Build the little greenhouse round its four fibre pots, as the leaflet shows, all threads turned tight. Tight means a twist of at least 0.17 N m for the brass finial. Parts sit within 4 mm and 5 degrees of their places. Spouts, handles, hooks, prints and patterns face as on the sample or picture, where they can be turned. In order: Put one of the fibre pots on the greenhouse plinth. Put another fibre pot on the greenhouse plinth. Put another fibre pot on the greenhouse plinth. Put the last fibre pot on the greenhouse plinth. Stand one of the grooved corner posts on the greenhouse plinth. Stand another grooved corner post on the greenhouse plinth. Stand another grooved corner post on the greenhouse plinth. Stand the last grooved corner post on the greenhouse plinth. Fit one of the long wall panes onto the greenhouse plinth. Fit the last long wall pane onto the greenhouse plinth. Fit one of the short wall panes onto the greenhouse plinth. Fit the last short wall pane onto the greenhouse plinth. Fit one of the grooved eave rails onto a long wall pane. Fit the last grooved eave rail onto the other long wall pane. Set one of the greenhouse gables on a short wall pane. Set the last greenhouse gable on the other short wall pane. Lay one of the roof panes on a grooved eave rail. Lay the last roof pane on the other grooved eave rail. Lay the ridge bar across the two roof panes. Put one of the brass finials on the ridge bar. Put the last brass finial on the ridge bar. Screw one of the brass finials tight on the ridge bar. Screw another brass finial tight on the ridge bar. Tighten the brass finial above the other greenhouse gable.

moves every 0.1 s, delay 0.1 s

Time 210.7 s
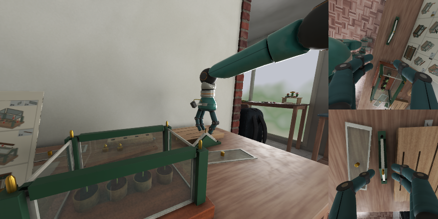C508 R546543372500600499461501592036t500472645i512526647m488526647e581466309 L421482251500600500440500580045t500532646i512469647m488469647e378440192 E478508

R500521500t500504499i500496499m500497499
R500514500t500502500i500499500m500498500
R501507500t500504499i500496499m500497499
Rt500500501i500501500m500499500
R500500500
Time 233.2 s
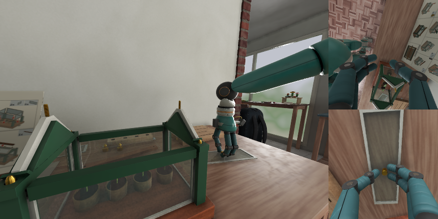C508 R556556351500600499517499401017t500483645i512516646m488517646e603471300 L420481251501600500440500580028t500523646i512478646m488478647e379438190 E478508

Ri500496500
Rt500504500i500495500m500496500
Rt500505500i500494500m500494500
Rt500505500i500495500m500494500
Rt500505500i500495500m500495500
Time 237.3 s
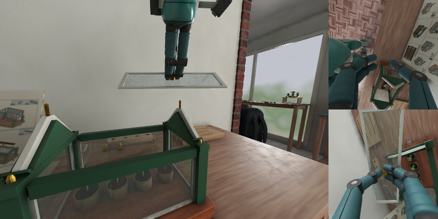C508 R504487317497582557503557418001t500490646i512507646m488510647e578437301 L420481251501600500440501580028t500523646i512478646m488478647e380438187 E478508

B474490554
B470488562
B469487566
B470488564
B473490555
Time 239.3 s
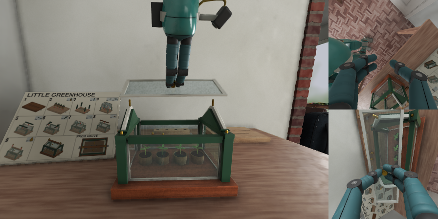C508 R504493317497582558503558418001t500490646i512507646m488510647e578440303 L420481251501600500440500580028t500523646i512478646m488478647e379438190 E478508

R501531500
R500522500
R500514500
hold
R500501500
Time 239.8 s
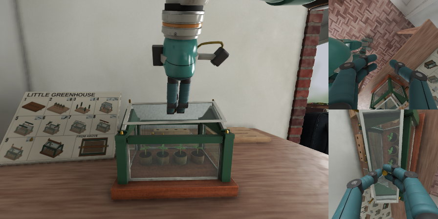C508 R505507317499582558503558418001t500490646i512507646m488510647e576447306 L421481251501600500440500580028t500523646i512478646m488478647e379438190 E478508

R500500500
hold
hold
R500500501501500499500
R501501502
R500502504501501499500
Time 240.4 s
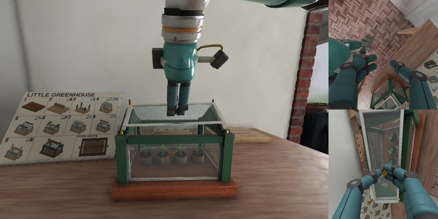C508 R505508317499581558504558419001t500490646i512507646m488510647e576447306 L420481251501600500440500580028t500523646i512478646m488478647e379438190 E478508

R500503505501501499500
R500504504
R499505503
R499505503
R499505503500500501500
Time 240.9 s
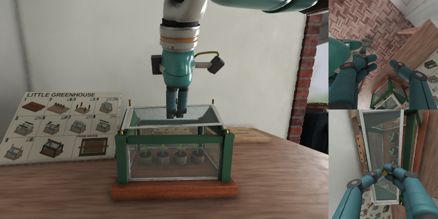C508 R505510319500581559504559419001t500490646i512507646m488510647e575449307 L420481251501600500440500580028t500523646i512478646m488478647e379438190 E478508

R500505503500499502500
R501504502500498502500
R502503501500498502500
R501503501500499502500
hold
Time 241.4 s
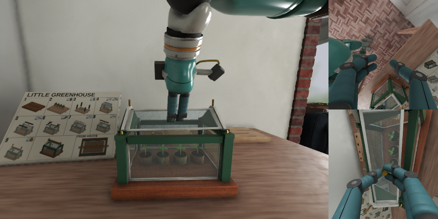C508 R505512320496581559503559419001t500490646i512507646m488510647e577450307 L420481251501600500440500580028t500523646i512478646m488478647e379438190 E478508

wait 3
Rt500505498i500497499m500496498
Rt500501499i500501500m500499499
Rt500497500i500505501m500502500
Rt500496500i500506501m500503500
Rt500496500
Ri500505500m500502500
Rt500499500
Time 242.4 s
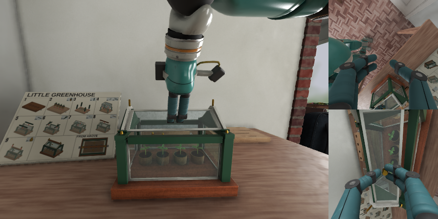C508 R505512320496581559503559419008t500487646i512511647m488513647e578450307 L420481251501600500440500580028t500523646i512478646m488478647e379438190 E478508

Rm500501500
R500498498t500495500i500508500m500507500
R501493495i500509500m500508500
R501489492i500504500m500505500
R500489491i500500501m500501500
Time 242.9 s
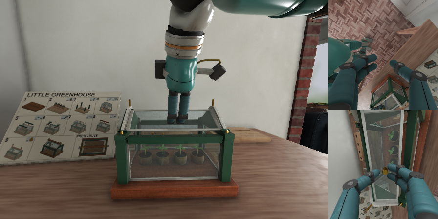C508 R505511319496581559503559419019t500482646i512519646m488518647e578450306 L420481251501600500440500580028t500523646i512478646m488478647e379438190 E478508

R500492493i500498500
R500496497m500499500
hold
hold
E492500
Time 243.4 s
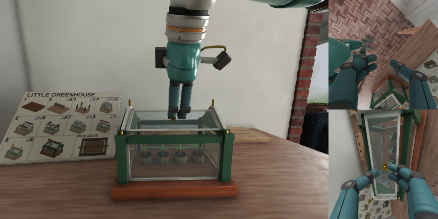C508 R505508317496581559503559419021t500481646i512519646m488519647e578447306 L420481251501600500440500580028t500523646i512478646m488478647e379438190 E478508

E471500
E448500
E437500
E448500
hold
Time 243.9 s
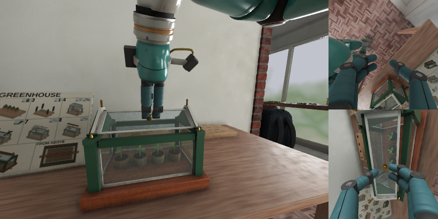C508 R484508316483581556522559422021t500481646i512519646m488519647e557447322 L417481232501600500423500564028t500523646i512478646m488478647e390438163 E465508

hold
hold
hold
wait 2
R500499500
R501492500500501500500e502492497
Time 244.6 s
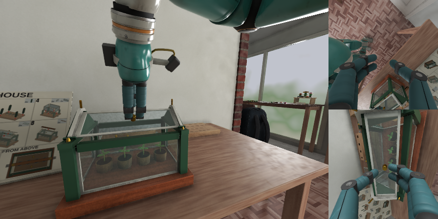C508 R480508315480581555525559423021t500481646i512519646m488519647e553447324 L417481228501600500420500560028t500523646i512478646m488478647e393438158 E462508

R503485502499504500500
R511479505498512500500
R520478510497522499500
R530481517495534500500
R539488522493543500500e513487495
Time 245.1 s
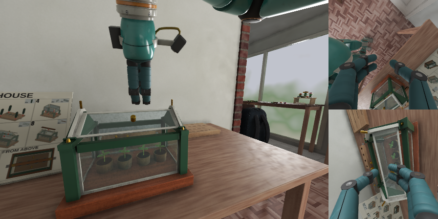C508 R489498320499583555499555417021t500481646i512519646m488519647e556442322 L417481228501600500420500560028t500523646i512478646m488478647e394438158 E462508

R544493525492548501500e519481492
R546495526493550503500e524487493
R546498526493550504500e528499497
R547502527494550505500e531507499
R548512527495550506500e532513500
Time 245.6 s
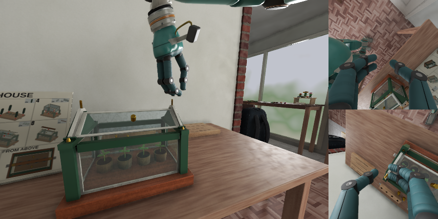C508 R515496333534591525426542447021t500481646i512519646m488519647e570438320 L417481228501600500420500560028t500523646i512478646m488478647e394438158 E462508

R548518527497550507500e536515498
R548525527499550507500e538515495
R549529526500550507500e538514492
R549532526502549507500 L500500500
R549532526503549507500
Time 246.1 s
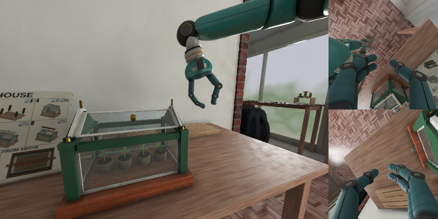C508 R541510347528596490410529532021t500481646i512519646m488519647e590446317 L417481228501600500420500560028t500523646i512478646m488478647e393438158 E462508

R549532526505550507500
R548532525506549506500
R550532524507550504500
R549531524508549503500
R549532524508550502500
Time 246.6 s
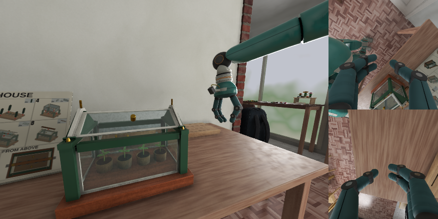C508 R565526359507599485465517592021t500481646i512519646m488519647e604452310 L417481228501600500420500560028t500523646i512478646m488478647e393438158 E462508

R548532523508549500500
R544530522508546499500
R539526520508541498500
R529518514506530498500
R518511509503519498500
